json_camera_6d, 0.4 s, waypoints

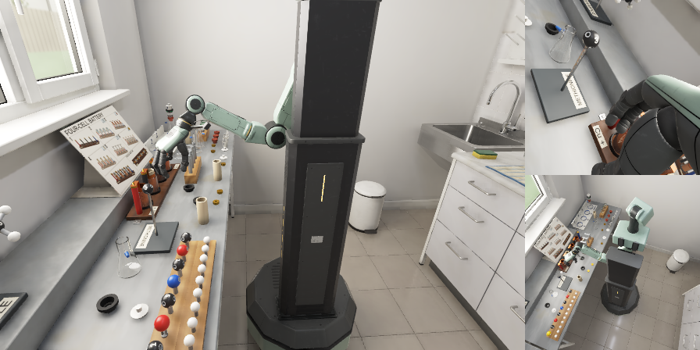R -338 -17 1064, -1 90 44, -74 29 -60, 56, tips 19 19 149, 31 93 150, 8 94 149, -13 49 80. Base. Camera 627, 1 -90 -44
{"arm": {"position": [-0.338, -0.017, 1.064], "rotation": [0.668, 0.335, -0.664, -0.744, 0.288, -0.603], "gripper": 0.056, "thumb": [0.019, 0.019, 0.149], "index": [0.031, 0.093, 0.150], "middle": [0.008, 0.094, 0.149], "ring": [-0.013, 0.049, 0.080]}, "base": [0.000, 0.000, 0.000]}

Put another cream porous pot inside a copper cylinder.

{"arm": {"position": [-0.223, 0.054, 1.002], "rotation": [0.896, 0.200, -0.397, -0.445, 0.388, -0.808], "gripper": 0.056, "thumb": [0.020, 0.019, 0.149], "index": [0.031, 0.093, 0.150], "middle": [0.008, 0.094, 0.149], "ring": [-0.013, 0.049, 0.079]}, "base": [0.000, 0.000, 0.001]}
